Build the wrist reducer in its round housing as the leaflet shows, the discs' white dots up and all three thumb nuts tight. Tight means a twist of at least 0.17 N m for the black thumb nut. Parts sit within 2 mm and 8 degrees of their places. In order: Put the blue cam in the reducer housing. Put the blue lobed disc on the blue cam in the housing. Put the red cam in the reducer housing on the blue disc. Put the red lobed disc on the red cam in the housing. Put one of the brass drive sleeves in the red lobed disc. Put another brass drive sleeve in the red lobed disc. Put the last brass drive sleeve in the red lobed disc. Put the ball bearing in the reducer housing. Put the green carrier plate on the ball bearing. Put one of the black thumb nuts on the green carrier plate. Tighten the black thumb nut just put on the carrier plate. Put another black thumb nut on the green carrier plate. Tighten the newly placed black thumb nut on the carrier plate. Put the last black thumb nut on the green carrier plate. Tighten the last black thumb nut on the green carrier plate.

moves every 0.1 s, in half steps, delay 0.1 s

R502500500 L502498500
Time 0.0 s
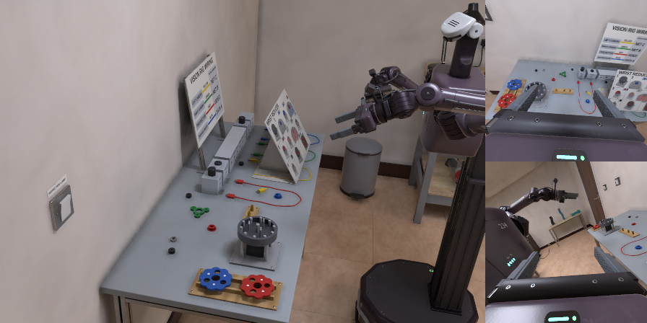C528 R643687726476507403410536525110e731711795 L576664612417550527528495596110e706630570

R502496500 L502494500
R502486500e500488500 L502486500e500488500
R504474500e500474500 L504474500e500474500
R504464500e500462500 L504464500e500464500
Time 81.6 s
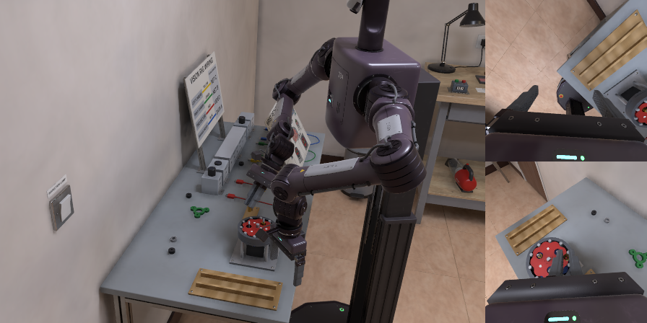C528 R511727592453578457432499573011e548670706 L535730517501600501453500588109e583623476

R503514471498488498500
R502516489
R502512500
R503506504
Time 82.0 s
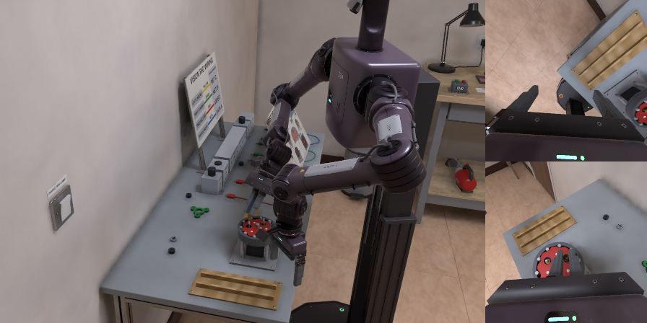C528 R511730586457578454427500568011e546673700 L535730518501600501453500588109e583623476

hold
hold
R500500502
hold
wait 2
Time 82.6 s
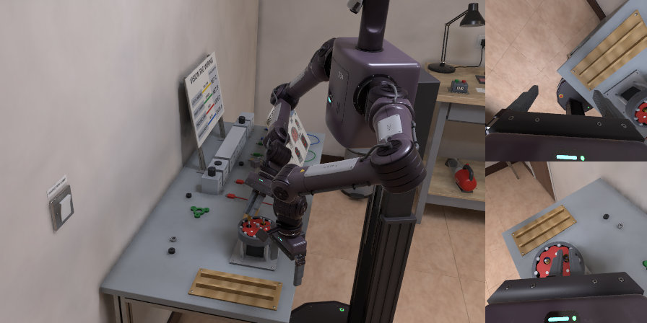C528 R511731586457578454427500568011e546673700 L535730518501600501453500588109e583623476

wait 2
R502500502500500502500
R502502502
R502506502
R500508502
R500508502
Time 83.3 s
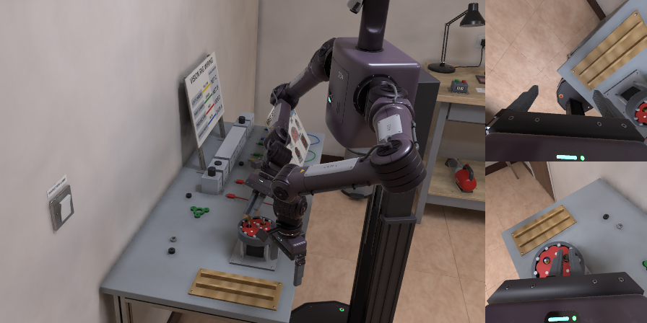C528 R511732586457577454427499568011e545673700 L535730518501600501453500588109e583623476

R502508502
R502510502
R502510502
R503510504
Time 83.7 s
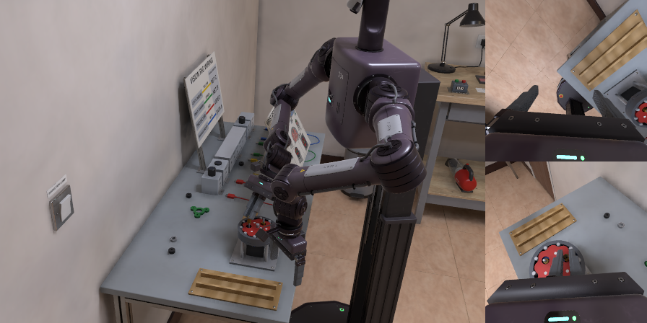C528 R511734586457577454427499568011e545673700 L535730518501600501453500588109e583623476

R503508504
R502508502
R502510502
R502510502
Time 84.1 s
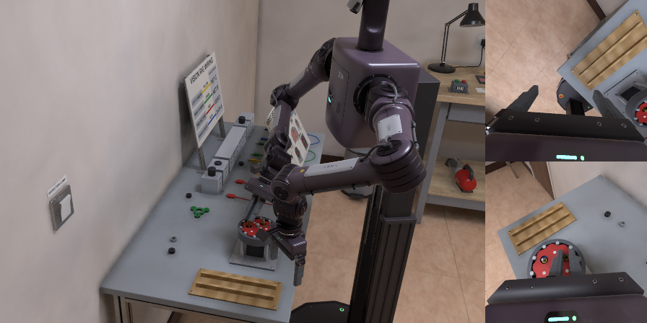C528 R511736586457577454427500568011e545673699 L535730518501600501453500588109e583623476

R502510502
R502508502
R502508502
R502510502
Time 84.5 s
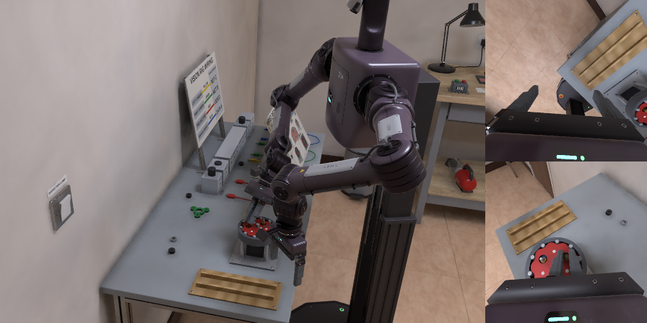C528 R511738586457577454427500568011e546674699 L535730518501600501453500588109e583623476

R502510502
hold
hold
R503508504
